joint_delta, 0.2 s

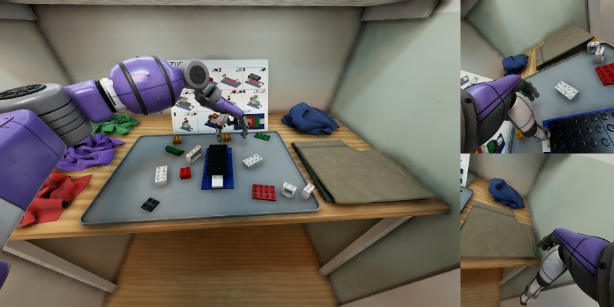R joints 132 78 -75 117 -106 83 -134, 513 -335 166, 0 0 -100, 99 -14 0, 96, tips 15 -12 123, 21 106 124, 4 106 125, -13 107 122. L joints 127 49 -86 82 102 -60 -19, 627 183 78, -2 -1 -100, -65 76 1, 72, tips 15 -3 124, 23 -90 125, 6 -90 125, -10 -40 66. Torso joints 277. Base. Head 21 39. Camera 204 30 369, 72 27 -63, 35 -94 0

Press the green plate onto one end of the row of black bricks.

L500500500500500500500498t500509500i495490500m498531484r500500500
